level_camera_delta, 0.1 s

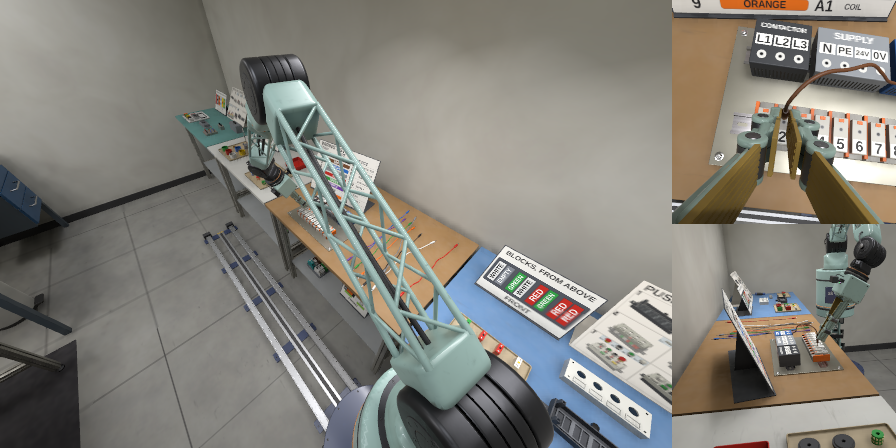R -175 753 935, 38 87 32, 65 -1 -76, 8. Base. Head -20 44. Camera 861, 0 70 72, 100 0 0

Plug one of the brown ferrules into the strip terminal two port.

R502500500500500500496 B500500500
